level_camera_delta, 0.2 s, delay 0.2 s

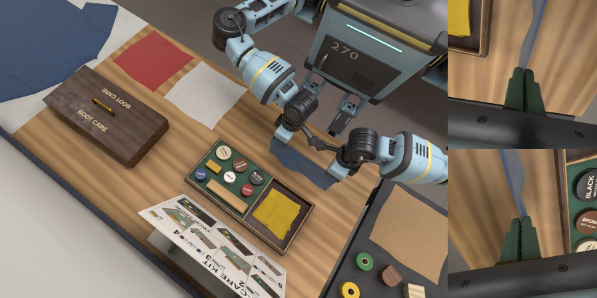R 246 836 420, 1 100 0, -61 1 -79, 2. L 392 833 306, 1 100 -1, 61 0 79, 2. Base. Camera 969, 5 91 42, 100 -6 0

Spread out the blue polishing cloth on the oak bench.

R492504461500500500503 L494504460500500500498
